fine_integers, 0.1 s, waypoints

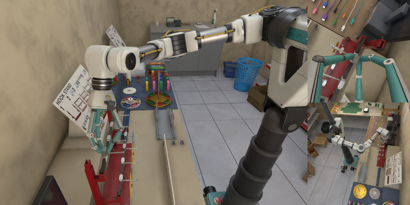R 679 110 306, 9 34 -94, 100 -3 8, 6, tips 0 -18 198, 4 3 199, -4 3 199. Base. Camera 531 526 760, -5 -83 -55, -100 6 0
67863,11006,30569,-20804,-20516,-4547,606,0,-1822,19816,352,321,19867,-420,326,19867,0,0,0

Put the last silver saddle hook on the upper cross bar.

67870,11027,29888,-20771,-20675,-4491,1627,0,-121,19269,-1919,-1081,18646,1845,-1036,18673,47,-3,-2
